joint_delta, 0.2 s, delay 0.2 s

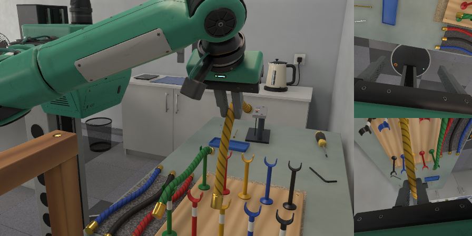R joints 89 52 -67 70 -65 98 115, 677 -355 294, 0 57 -82, -100 0 -1, 14. L joints 111 26 -79 112 -64 101 -89, 430 45 338, 0 0 -100, 0 -100 0, 110. Torso joints 574. Camera 808 -892 448, -39 87 -30, 91 41 1

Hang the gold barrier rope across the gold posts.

R449503492541489440502486 L500500500500500500500500
